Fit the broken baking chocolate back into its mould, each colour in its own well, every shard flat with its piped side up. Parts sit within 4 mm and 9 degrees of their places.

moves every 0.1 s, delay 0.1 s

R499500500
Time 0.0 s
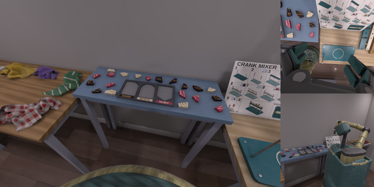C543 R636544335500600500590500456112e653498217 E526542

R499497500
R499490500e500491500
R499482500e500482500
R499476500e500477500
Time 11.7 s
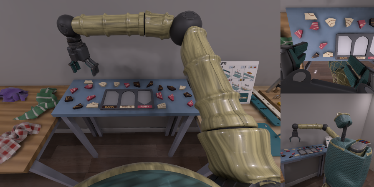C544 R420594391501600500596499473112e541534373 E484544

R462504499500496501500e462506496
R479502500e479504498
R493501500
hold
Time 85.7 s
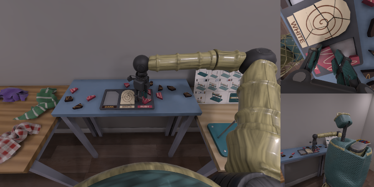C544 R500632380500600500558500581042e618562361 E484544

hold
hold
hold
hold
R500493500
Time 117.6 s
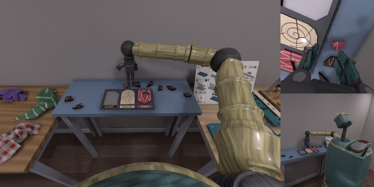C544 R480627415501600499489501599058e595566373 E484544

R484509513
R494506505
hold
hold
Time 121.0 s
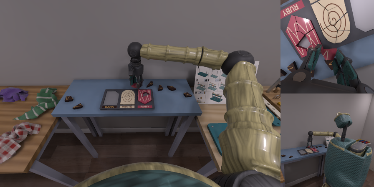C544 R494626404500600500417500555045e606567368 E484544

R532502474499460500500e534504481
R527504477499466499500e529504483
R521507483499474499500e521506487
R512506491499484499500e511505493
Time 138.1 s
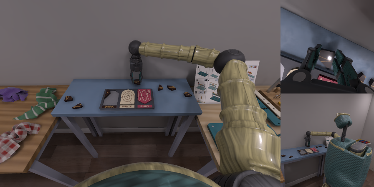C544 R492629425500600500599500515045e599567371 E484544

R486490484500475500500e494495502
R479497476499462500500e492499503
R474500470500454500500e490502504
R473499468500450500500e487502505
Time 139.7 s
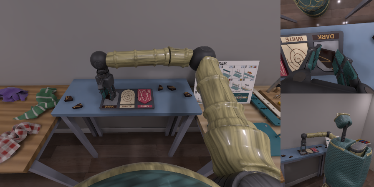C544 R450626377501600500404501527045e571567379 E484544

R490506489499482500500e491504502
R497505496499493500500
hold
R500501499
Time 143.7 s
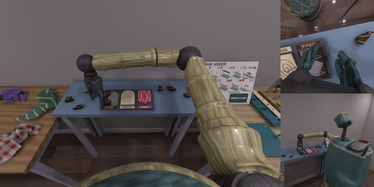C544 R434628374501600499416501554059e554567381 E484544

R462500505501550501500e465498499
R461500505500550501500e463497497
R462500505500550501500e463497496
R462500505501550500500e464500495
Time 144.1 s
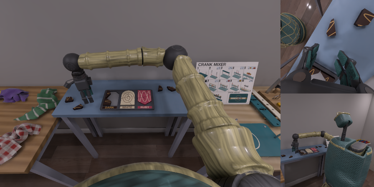C544 R417628377500600499476501597059e537565380 E484544

R462499506501550500500e463495493
R462501505500550500500e462497492
R462500506501550501500e462497491
R461500506501550501500e463498490
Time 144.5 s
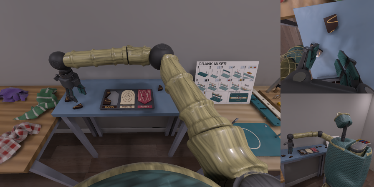C544 R401627379501600499549500587059e521564377 E484544

R463503505500548500500e462499488
R468506505500541500500e469503489
R476510504501532501500e476506492
R487509502501518501500
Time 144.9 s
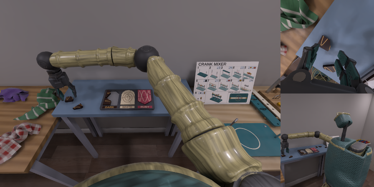C544 R385629382501600499594499535059e504564372 E484544

R496506501501507501500
R500503500
hold
hold
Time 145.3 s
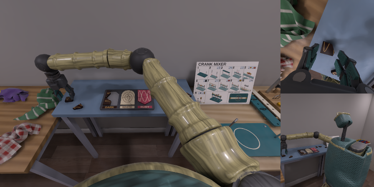C544 R382632382500600500598500518059e501566371 E484544

hold
R500504500
R500509500
R500510499
R500509499
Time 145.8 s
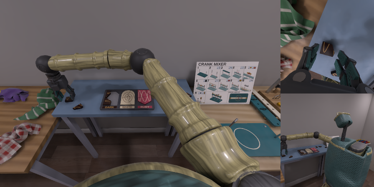C544 R382634382500600500598500519059e501566371 E484544

R500507500
R500505500
hold
hold
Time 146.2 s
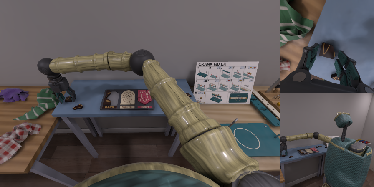C544 R382637382500600500598500519059e501568371 E484544

R500500500500500500495
hold
hold
hold
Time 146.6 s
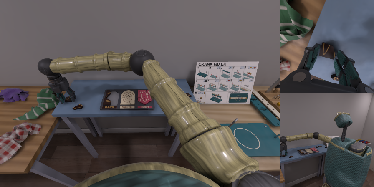C544 R382638382500600500598500519054e501568371 E484544

R500500500500500500488
Re499503500
hold
hold
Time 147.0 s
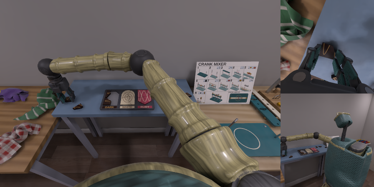C544 R382637382500600500598500519046e501568371 E484544

hold
hold
R501487499
R502475499e501487500
R506473499500497500500e507489502
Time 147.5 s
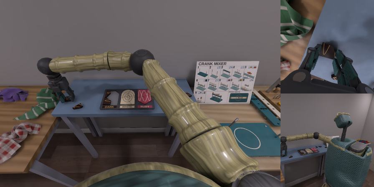C544 R382635382500600500598500519046e501566371 E484544

R514481498500493500500e514492505
R532490498500484500500e532493511
R549496497500475500500e549498516
R559498495499470500500e559500516
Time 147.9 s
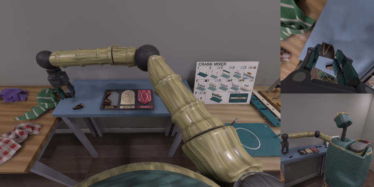C544 R389627381500600501595500531046e509562374 E484544

R563500494499468499500e561499513
R563501495499468499500e562501510
R563500495499468499500e562503507
R564500494500467499500e563504504
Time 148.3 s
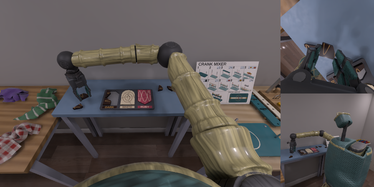C544 R415627379499600500571500570046e536562379 E484544

R563500494500467499500e560501500
R562501494499468499500e561503497
R561502495499469499500e561504494
R553504496499473499500e551505493
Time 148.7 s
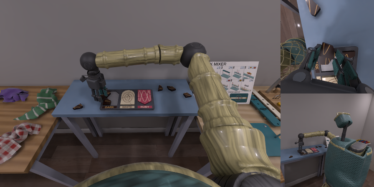C544 R442627377499600500530500595046e563564380 E484544

R541507496499479499500e540505493
R522507497500488499500e521505496
R508505499500495499500
hold
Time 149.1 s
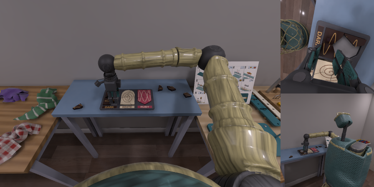C544 R459629375499600499501501600046e580566377 E484544

hold
hold
hold
R499501500
R500502500
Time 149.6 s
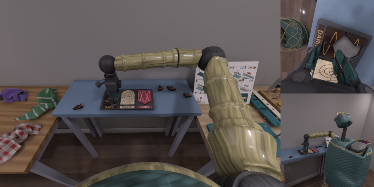C544 R460630375500600499498501600046e580566377 E484544

R500504500
R500504500
R499504500
R500504499
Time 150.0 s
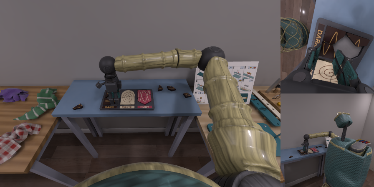C544 R460631375500600499498501600046e580567377 E484544

R500504499
R500504500
R500504499
R500504499
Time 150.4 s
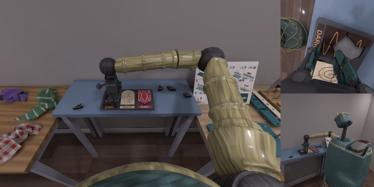C544 R460633375500600499498501600046e580567377 E484544

hold
hold
hold
R500500499500500500510
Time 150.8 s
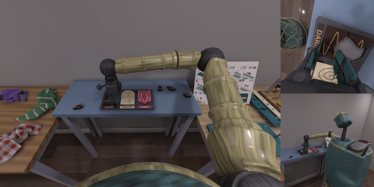C544 R460634375500600499498501600046e580568377 E484544

R500500499500500500506
hold
R499500500
hold
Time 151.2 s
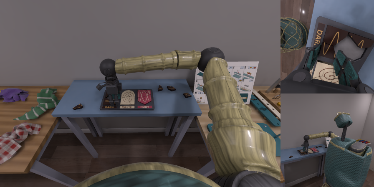C544 R460634375500600499498501600052e580568377 E484544

hold
hold
R500491500
R501484500500499500493e502495499
R506484502500497500500e507497498
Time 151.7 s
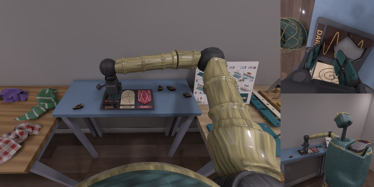C544 R460633375500600499498501600052e580567377 E484544

R514488506500493500500e514497496
R530493514500485500500e531497491
R546497521500477500500e546502486
R556499525500472500500e552506482
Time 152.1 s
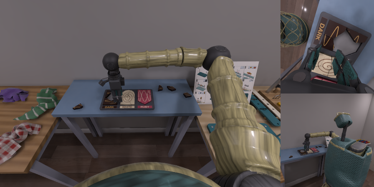C544 R467627378500600499486501599045e588565375 E484544

R559500527500470500500e552506479
R559501527500470499500e550505477
R559499527501470499500e548503475
R559499527501470500500e545506474
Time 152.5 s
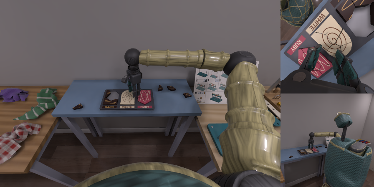C544 R493628390500600499445501584045e610568366 E484544

R559500527500470500500e540504474
R559501527500469499500e539504473
R556502525501470499500e533505475
R548505522501475499500e526504479
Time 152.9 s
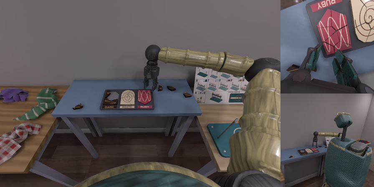C544 R519628402500600499414500551045e629570354 E484544

R537509517500481499500e519504484
R521509510500489499500e511506491
R507505504500495500500e505503496
R500502500
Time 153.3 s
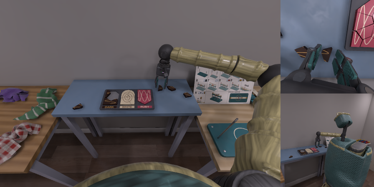C544 R535631409500600499403500524045e638572347 E484544

hold
hold
hold
R499504500
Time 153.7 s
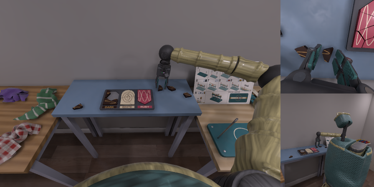C544 R536631409500600499403500522045e638572347 E484544

R499509500
R499511500500501500500
R499509500
R499507499
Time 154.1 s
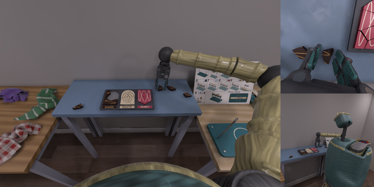C544 R536635410500600499403500523045e638573347 E484544

R500505499
hold
hold
R499500499500500500495
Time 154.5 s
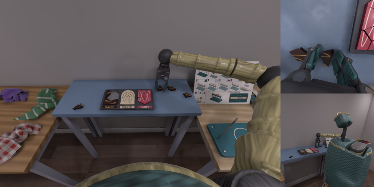C544 R536637409500600499403500523045e638573347 E484544

hold
hold
hold
R500500500500500500487
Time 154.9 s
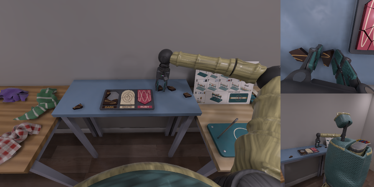C544 R536637409500600499403500523040e638574347 E484544

hold
hold
hold
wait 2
R499487500
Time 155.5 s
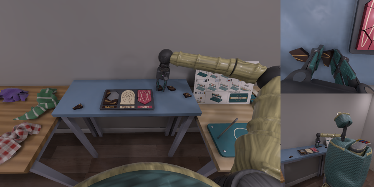C544 R536637409500600499403500523032e638574347 E484544

R499475500e500495500
R495473498500505499500
R489481497500511499500
R476490495500524500500
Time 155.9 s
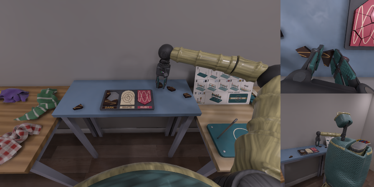C544 R534629409500600499404501528032e637572348 E484544

R465496492500536500500e481497516
R459499490500541500500e476497519
R459500490500542500500e475497519
R460499490500543501500e473497519
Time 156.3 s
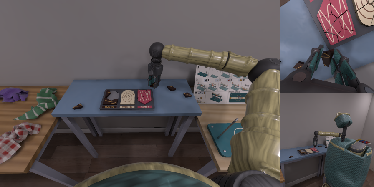C544 R520626406500600499432501573032e630569354 E484544

R460500490500543501500e473496518
R460500490500543500500e472498518
R460499490500543500500e469496518
R459499490500543501500e468495517
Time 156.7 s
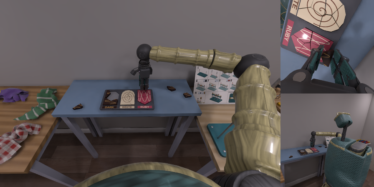C544 R502627402500600500490500599032e617568362 E484544

R459499490501544501500e468495516
R459500490500544500500e466496516
R458500490500544500500e463497516
R457500490500545500500e462497515
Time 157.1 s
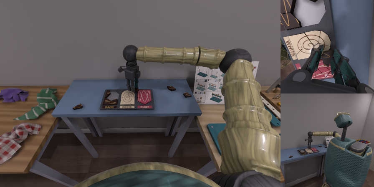C544 R484627397500600500553500585032e603566369 E484544

R458500490500545501500e463496513
R459501490500545501500e464494511
R462502491500542500500e464496510
R466505491500536500500e469498508
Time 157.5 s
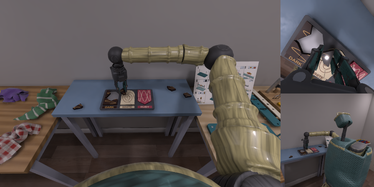C544 R466627393500600500594499533032e587564375 E484544

R476507494500526501500e479500505
R489506497500513501500e491502502
R497503499500504500500e497503501
R500500500500501500500
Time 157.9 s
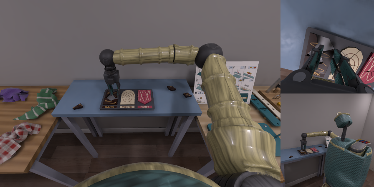C544 R458630391500600500600500502032e576563378 E484544

hold
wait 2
R500500500
R499501499
R499503499
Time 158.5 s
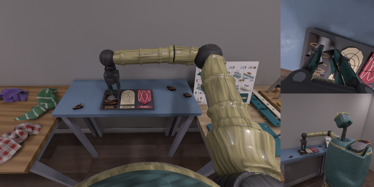C544 R458630391500600500600500502032e576564378 E484544

R500504500
R500504500
R500504500
R500504500
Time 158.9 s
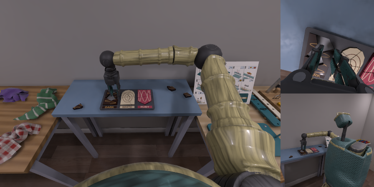C544 R457632391500600500600500502032e576565378 E484544

R500504500
R500503499
R501503499
R501502499
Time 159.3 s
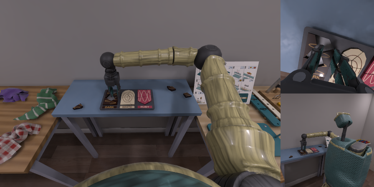C544 R457633391500600500600500502032e576565378 E484544

R502502498
hold
hold
R500500500
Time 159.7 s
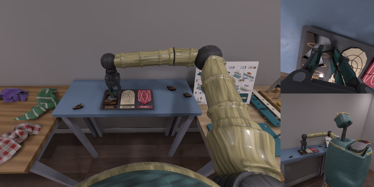C544 R458634391500600500600500502032e577565378 E484544

hold
hold
R500500500500500500510
R500500500500500500506
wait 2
